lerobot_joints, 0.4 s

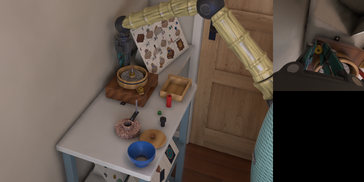R joints 138 18 -16 74 -3 -61 84, 829 -561 103, 0 0 -100, -96 28 0, 21. Torso joints 527. Camera 505 1055 1158, 13 -79 -60, -99 -16 0
{"j1.pos": 138.0, "j2.pos": 18.0, "j3.pos": -15.7, "j4.pos": 74.2, "j5.pos": -2.8, "j6.pos": -60.9, "j7.pos": 84.3, "grip.pos": 19, "t1.pos": 527.1}

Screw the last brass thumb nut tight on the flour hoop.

{"j1.pos": 135.7, "j2.pos": 12.2, "j3.pos": -23.7, "j4.pos": 74.0, "j5.pos": 8.7, "j6.pos": -61.5, "j7.pos": 117.8, "grip.pos": 32, "t1.pos": 528.0}
